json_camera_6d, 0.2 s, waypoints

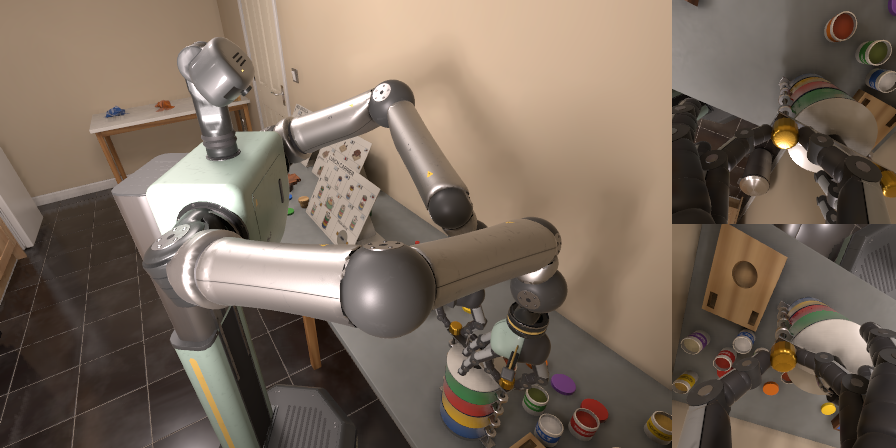R 325 291 685, 6 83 55, -85 -24 47, 21, tips 0 -21 145, 23 77 145, 0 18 146, -23 82 144. L 264 223 799, 7 84 54, 77 30 -56, 22, tips 0 22 145, 23 -83 143, 0 -18 146, -23 -81 144. Base. Camera 1665, -7 -83 -55
{"right": {"position": [0.325, 0.291, 0.685], "rotation": [-0.521, 0.501, -0.691, -0.851, -0.244, 0.465], "gripper": 0.021, "thumb": [0.000, -0.021, 0.145], "index": [0.023, 0.077, 0.145], "middle": [0.000, 0.018, 0.146], "ring": [-0.023, 0.082, 0.144]}, "left": {"position": [0.264, 0.223, 0.799], "rotation": [0.637, -0.455, 0.622, 0.768, 0.304, -0.564], "gripper": 0.022, "thumb": [0.000, 0.022, 0.145], "index": [0.023, -0.083, 0.143], "middle": [0.000, -0.018, 0.146], "ring": [-0.023, -0.081, 0.144]}, "base": [0.000, 0.000, 0.000]}

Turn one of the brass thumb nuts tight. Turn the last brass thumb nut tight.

{"right": {"position": [0.325, 0.291, 0.685], "rotation": [-0.476, 0.513, -0.714, -0.877, -0.219, 0.427], "gripper": 0.008, "thumb": [0.000, -0.021, 0.144], "index": [0.023, 0.078, 0.145], "middle": [0.000, 0.017, 0.146], "ring": [-0.023, 0.084, 0.143]}, "left": {"position": [0.264, 0.223, 0.799], "rotation": [0.596, -0.471, 0.650, 0.800, 0.281, -0.530], "gripper": 0.008, "thumb": [0.000, 0.021, 0.145], "index": [0.023, -0.085, 0.142], "middle": [0.000, -0.017, 0.146], "ring": [-0.023, -0.083, 0.143]}, "base": [0.001, 0.000, -0.001]}
